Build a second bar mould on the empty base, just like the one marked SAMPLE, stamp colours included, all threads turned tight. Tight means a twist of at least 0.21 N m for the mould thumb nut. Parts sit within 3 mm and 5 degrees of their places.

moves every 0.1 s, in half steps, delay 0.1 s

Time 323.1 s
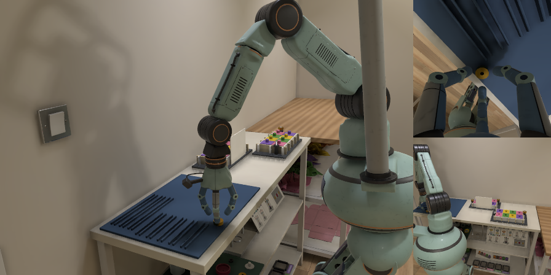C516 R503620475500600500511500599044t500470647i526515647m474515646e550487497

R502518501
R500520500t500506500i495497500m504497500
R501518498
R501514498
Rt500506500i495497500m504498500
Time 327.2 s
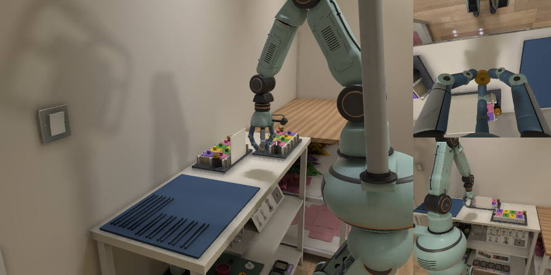C516 R553602574499600499411499455023t500482647i517510647m483510646e585466542

R547492601503438499500
R547492601503438499500
R548492602501438498500
R546494599501440498500
R542500590503446499500
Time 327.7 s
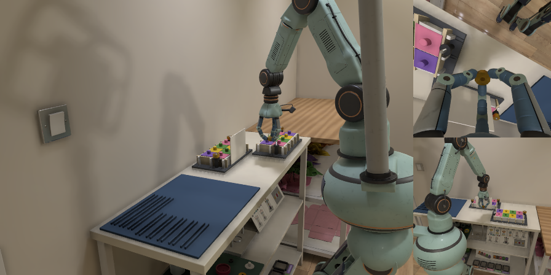C516 R566600602500600499451499413023t500482647i517510647m483510646e590469554

R536506575502452501500
R526514556500466500500
R516522537501478498500
R508522518t500512495i486490492m511492495
R502516505t500510496i488491494m509494496
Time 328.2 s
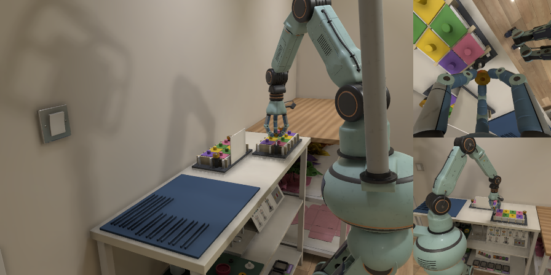C516 R575602619500600499488499401023t500481647i517510647m483510646e592475565

R500510500
R500506500
hold
hold
hold
R500500500500498500500
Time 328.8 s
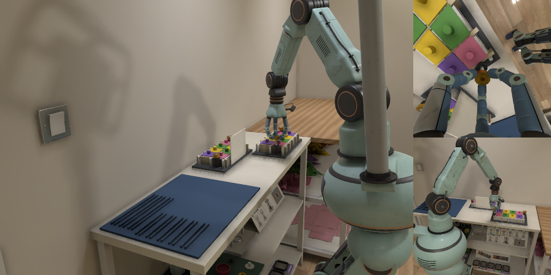C516 R575605620500600500489500401024t500481647i517510647m482510646e591476567

hold
hold
hold
R502504501
R502508501
R502510501
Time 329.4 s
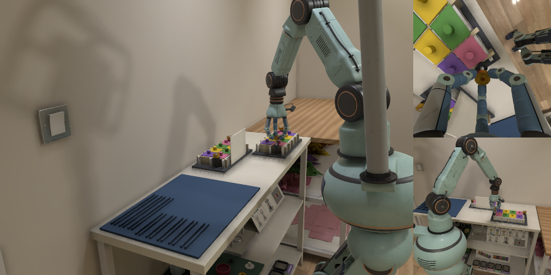C516 R575605620500600500489500401024t500481647i517510647m482510646e591477567

R502510501
R500510500
R500510500
R500510500
R500510500
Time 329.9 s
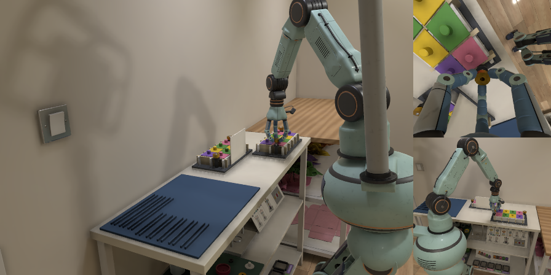C516 R575608621500600500489500401024t500481647i517510647m482510646e591478569

R500510500
R500508500
R500506500
hold
Rt500511495i487490493m512493495
Rt500513494i486489491m513492493
